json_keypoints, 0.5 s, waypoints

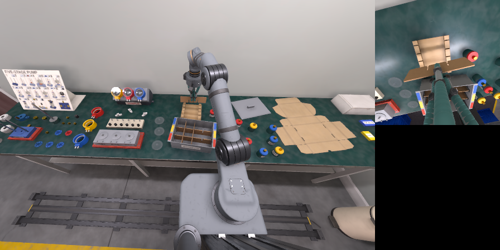R 684 127 145, 3 0 -100, 46 -89 1, 8. Base. Head 0 54. Camera 12 168 765, 58 0 -81, 0 -100 0
{"arm": {"points": [681.4, 126.9, 265.4, 677.9, 139.5, 145.3, 690.9, 114.7, 145.6]}, "base": [0.0, 0.0, 0.000], "head": [0.000, 0.950]}

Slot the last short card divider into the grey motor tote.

{"arm": {"points": [595.2, 106.3, 272.7, 587.3, 111.5, 152.6, 604.7, 101.6, 152.7]}, "head": [-0.002, 0.950]}
